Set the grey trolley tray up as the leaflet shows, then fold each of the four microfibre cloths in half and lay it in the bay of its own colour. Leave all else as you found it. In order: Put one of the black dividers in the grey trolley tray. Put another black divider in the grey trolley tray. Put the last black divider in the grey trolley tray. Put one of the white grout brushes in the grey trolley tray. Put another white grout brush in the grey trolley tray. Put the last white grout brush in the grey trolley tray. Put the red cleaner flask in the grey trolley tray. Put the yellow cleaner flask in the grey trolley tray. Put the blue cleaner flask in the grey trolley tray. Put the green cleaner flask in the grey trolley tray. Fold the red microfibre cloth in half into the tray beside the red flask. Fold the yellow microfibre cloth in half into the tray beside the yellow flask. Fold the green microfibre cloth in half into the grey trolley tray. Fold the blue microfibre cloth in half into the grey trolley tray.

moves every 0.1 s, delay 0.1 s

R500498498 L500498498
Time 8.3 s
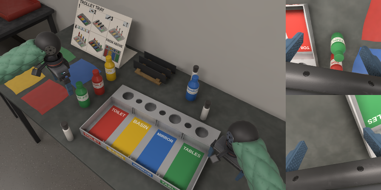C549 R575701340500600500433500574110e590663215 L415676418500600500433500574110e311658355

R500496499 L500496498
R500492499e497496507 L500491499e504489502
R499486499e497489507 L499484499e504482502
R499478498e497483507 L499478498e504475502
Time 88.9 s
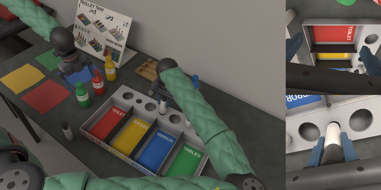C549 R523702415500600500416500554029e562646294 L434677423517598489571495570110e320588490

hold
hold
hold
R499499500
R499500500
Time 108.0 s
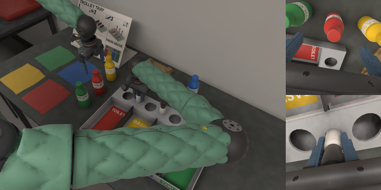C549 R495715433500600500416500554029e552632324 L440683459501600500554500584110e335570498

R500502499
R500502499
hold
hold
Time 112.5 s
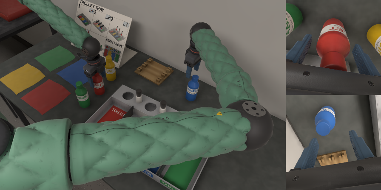C549 R560684449500600500440500420060e557609323 L441710460500600500554500584080e339590500

R508497502 L499501499
R502497500500498499500
hold
hold
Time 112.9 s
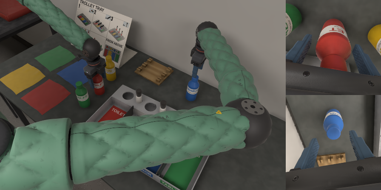C549 R564684450500600500446500416060e557609324 L441711460500600500554500584080e340591500

hold
L499499500
R498498500
L498499500
hold
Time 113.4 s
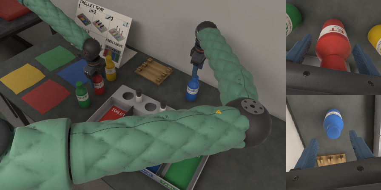C549 R564684450500600500446500416060e557609324 L441711460500600500554500584080e339591500

R498498499
hold
hold
L499499499500500500460
L499499499500500500460
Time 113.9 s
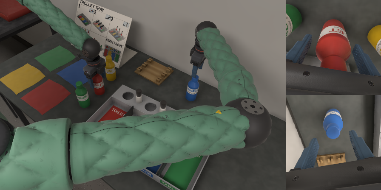C549 R564684450500600500446500416060e557609324 L440711460500600500554500584080e339591500

L499499500500500500460
L499499500500500500460
L499499500501500500460
L499499500501500500490
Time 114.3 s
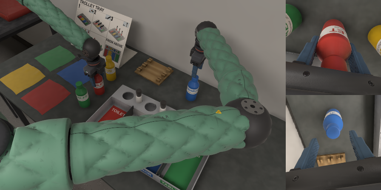C549 R564684450500600500446500416060e557609324 L440711460500600500554500584055e340591500

L499499500500500500490
L499499500500500500490
hold
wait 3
L499492500
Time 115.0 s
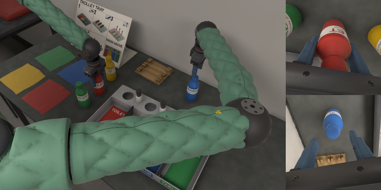C549 R564684450500600500446500416060e557609324 L440711460500600500554500584055e340591500

L499483500
L499473499
L499467499e499485499
L500465499e499482499
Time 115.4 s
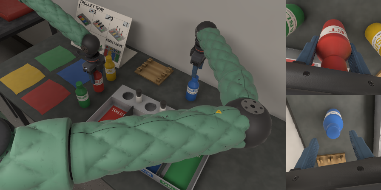C549 R564684450500600500446500416060e557609324 L440702460500600500554500584055e337586500

L503467497e501486499
Re497502511 L512474493e515491498
L524481489e530495497
L534489485e542500496
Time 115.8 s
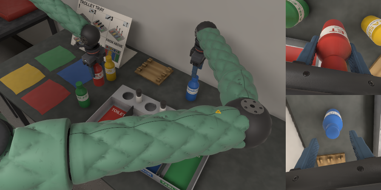C549 R563683450500600500446500416060e557608324 L446691457500600500554500584055e341579500

L538496482e546506495
L538498481e545507494
L538497481e545508492
L538497482e544508491
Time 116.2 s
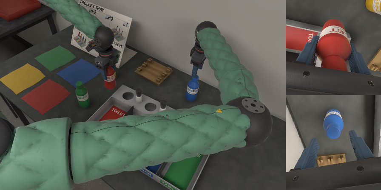C549 R564684450500600500446500416060e557608324 L463691450500600500554500584055e359580497

L536498482e543508490
L533498484
L527500487
L519503490
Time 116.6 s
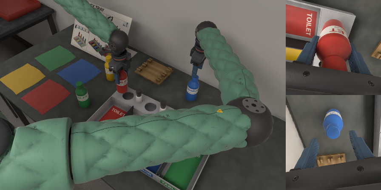C549 R564684450500600500446500416060e557608324 L477691443500600500554500584055e373582493

L512504494
L504507498
L500509498
L498509499
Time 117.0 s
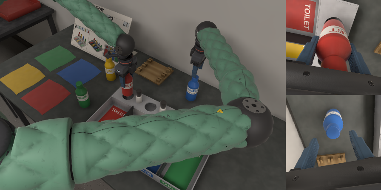C549 R564684450500600500446500416060e557608324 L480695442500600500554500584055e377585492

L499505500
L499502500
hold
hold
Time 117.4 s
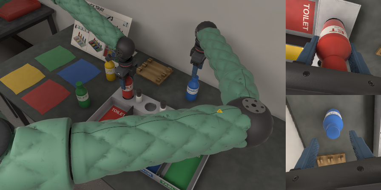C549 R564684450500600500446500416060e557608324 L481697442500600500554500584055e378587492

hold
hold
hold
L498497500
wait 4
L499499500
L499501500e506505498
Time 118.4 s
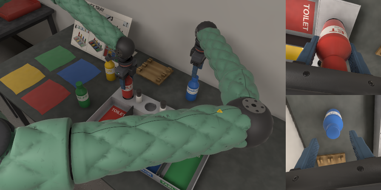C549 R564684450500600500446500416060e557608324 L480697442500600500554500584055e378587492

L499502500e508505497
L499503500
L498503500
L498502500
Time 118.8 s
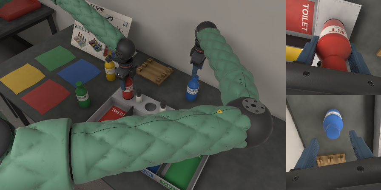C549 R564684450500600500446500416060e557608324 L481699442500600500554500584055e379587492

R498498500 L498502500
L499502499
L499501499
hold
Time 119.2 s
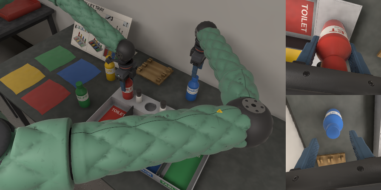C549 R564684450500600500446500416060e557608324 L481701442500600500554500584055e379588492

hold
hold
L498501500
L498504500
L499508500
